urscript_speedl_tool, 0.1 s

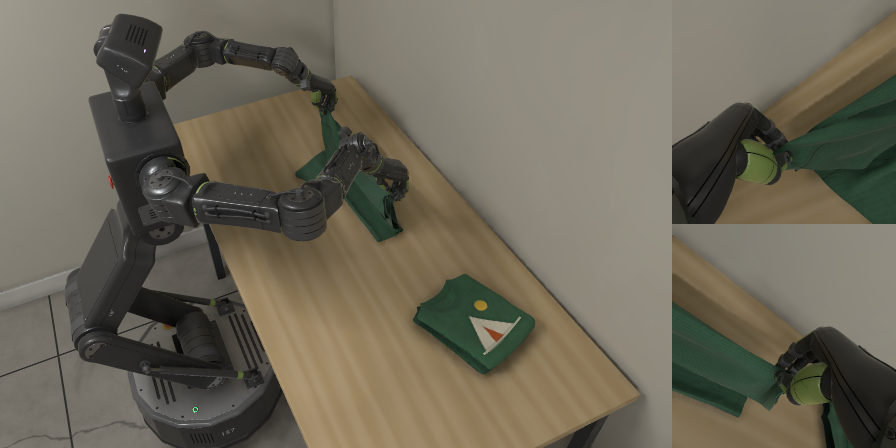R 106 1097 1211, 1 100 1, 91 -1 42, 0, tips 18 50 120, 22 60 126, 4 52 124, -12 51 122, -28 53 109. L -71 1096 1584, 1 100 -1, -91 1 -41, 0, tips 15 -45 121, 16 -60 125, 3 -58 124, -12 -54 122, -28 -56 110. Base. Camera 1261, -2 71 71, 100 3 0

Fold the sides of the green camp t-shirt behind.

speedl(in_tool([0.004, -0.050, 0.042, 0.00, 0.00, 0.00]), a=5) # right
rq_move(255) # right
set_thumb([0.000, 0.000, 0.000]) # right
set_index([0.000, 0.000, 0.000]) # right
set_middle([0.000, 0.000, 0.000]) # right
set_ring([0.000, 0.000, 0.000]) # right
set_little([0.000, 0.000, 0.000]) # right
speedl(in_tool([0.003, 0.043, 0.042, 0.00, 0.00, 0.00]), a=5) # left
rq_move(255) # left
set_thumb([0.000, 0.000, 0.000]) # left
set_index([0.000, 0.000, 0.000]) # left
set_middle([0.000, 0.000, 0.000]) # left
set_ring([0.000, 0.000, 0.000]) # left
set_little([0.000, 0.000, 0.000]) # left
set_base([0.000, 0.000, 0.00])
